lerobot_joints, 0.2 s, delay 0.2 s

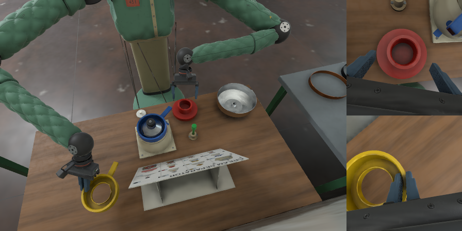R joints 84 50 -106 96 -135 64 88, 900 -359 114, 52 -24 -82, -42 -91 0, 9. L joints 54 55 -87 142 -153 82 77, 513 142 105, 48 -11 -87, -21 -98 0, 110. Torso joints 705. Camera 1131 -1 895, -54 6 -84, 18 98 -4
{"right_j1.pos": 83.9, "right_j2.pos": 49.8, "right_j3.pos": -105.7, "right_j4.pos": 96.3, "right_j5.pos": -134.8, "right_j6.pos": 64.1, "right_j7.pos": 88.4, "right_grip.pos": 8, "left_j1.pos": 53.7, "left_j2.pos": 54.6, "left_j3.pos": -87.3, "left_j4.pos": 142.1, "left_j5.pos": -153.3, "left_j6.pos": 82.2, "left_j7.pos": 77.0, "left_grip.pos": 100, "t1.pos": 704.8}

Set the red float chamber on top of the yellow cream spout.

{"right_j1.pos": 86.5, "right_j2.pos": 54.4, "right_j3.pos": -105.9, "right_j4.pos": 106.0, "right_j5.pos": -134.0, "right_j6.pos": 58.7, "right_j7.pos": 76.3, "right_grip.pos": 0, "left_j1.pos": 53.3, "left_j2.pos": 54.5, "left_j3.pos": -87.5, "left_j4.pos": 141.7, "left_j5.pos": -153.7, "left_j6.pos": 81.9, "left_j7.pos": 77.0, "left_grip.pos": 100, "t1.pos": 709.3}
